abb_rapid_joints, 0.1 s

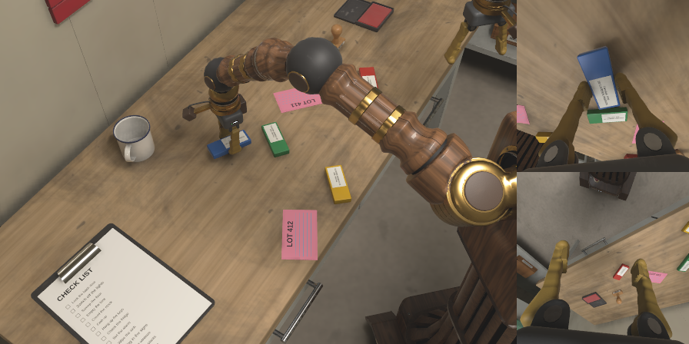R joints 119 7 79 86 119 85 -105, 428 34 242, 0 0 -100, 0 100 0, 100. L joints 124 37 -15 66 -7 -50 -108, 472 579 51, 1 0 -100, 96 28 1, 39. Torso joints 328. Camera -431 639 1077, 61 -8 -79, -19 -98 -5
T_ROB_R: MoveAbsJ [119.0,6.5,78.6,85.7,118.5,85.2,-105.0], vmax, fine, tool0;
T_ROB_R: g_MoveTo 100.0;
T_ROB_L: MoveAbsJ [123.8,36.6,-14.8,66.0,-7.0,-49.8,-108.2], vmax, fine, tool0;
T_ROB_L: g_MoveTo 38.5;
Set_torso [327.7];

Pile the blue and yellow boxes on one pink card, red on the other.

T_ROB_R: MoveAbsJ [119.0,6.5,78.6,85.7,118.5,85.2,-104.9], vmax, fine, tool0;
T_ROB_L: MoveAbsJ [124.9,30.5,-13.0,67.4,-6.6,-51.7,-104.9], vmax, fine, tool0;
T_ROB_L: g_MoveTo 28.7;
